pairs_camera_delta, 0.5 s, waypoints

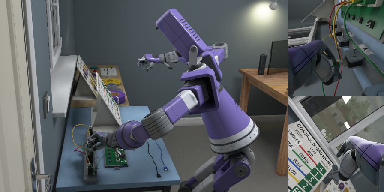R -21 -181 2108, -70 57 44, -71 -51 -48, 14, tips 17 27 106, 17 67 108, 7 43 74, -10 40 66. L -276 251 1564, -88 46 13, 7 39 -92, 4, tips 18 -33 106, 18 -59 109, 7 -45 63, -10 -43 56. Base. Camera 843, 3 -95 -32

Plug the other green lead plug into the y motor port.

R: position x=+0 y=+0 z=+0 grip=+1 thumb thumb_x=-1 thumb_y=+0 thumb_z=+0 index index_x=+0 index_y=+1 index_z=+0 middle middle_x=+0 middle_y=+0 middle_z=+0 ring ring_x=+0 ring_y=+0 ring_z=+0 | L: position x=+1 y=+2 z=+2 rotation rx=+1.6 ry=-1.2 rz=+0.6 grip=-4 thumb thumb_x=+0 thumb_y=-9 thumb_z=-5 index index_x=+2 index_y=+10 index_z=-6 middle middle_x=+0 middle_y=+0 middle_z=+0 ring ring_x=+0 ring_y=+0 ring_z=+0 | base forward=+0 left=+0 turn_left=+0.0
